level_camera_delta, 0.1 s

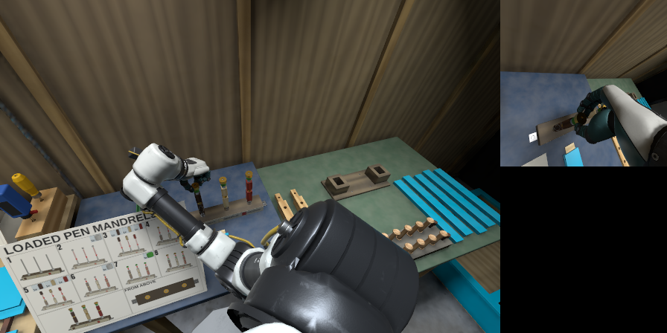R -175 546 462, 0 100 0, 46 0 89, 18, tips 15 31 124, 24 64 125, 6 63 125, -10 41 64, -21 39 58. Base. Head -58 45. Camera 1552, 0 71 71, 100 0 0

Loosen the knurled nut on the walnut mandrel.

R500500500500489500485t501509498i499494499m500495499r500500497l501500497 B500500500
